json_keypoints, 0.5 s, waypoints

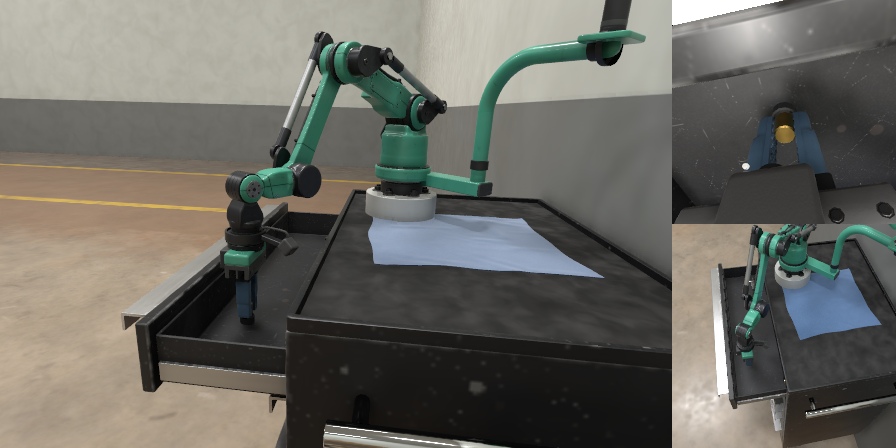R 377 61 29, 1 0 -100, -71 -71 0, 14. Camera 611 577 316, -59 -76 -27, -80 60 3
{"arm": {"points": [375.6, 61.3, 149.4, 389.0, 73.0, 29.5, 364.5, 48.7, 29.3]}}

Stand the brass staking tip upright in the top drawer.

{"arm": {"points": [375.4, 61.1, 147.8, 394.3, 78.5, 27.9, 358.7, 43.0, 27.7]}}
